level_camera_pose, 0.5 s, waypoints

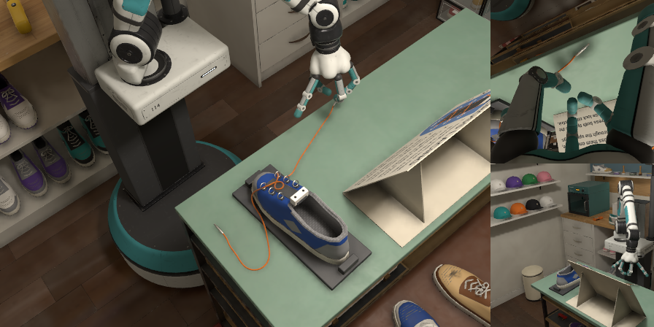R 146 1038 941, 14 98 -17, 78 -21 -59, 18, tips 0 -17 133, 113 -37 129, 10 14 133, -10 14 133, -113 -37 129. Base. Camera 1114, -7 81 58, 100 8 0
R536759485514598483578479441018t500500500i500500500m500500500r500500500l500500500 B500500500

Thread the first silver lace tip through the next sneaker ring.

R540766491510599488586485451019t500500501i499500501l501501501
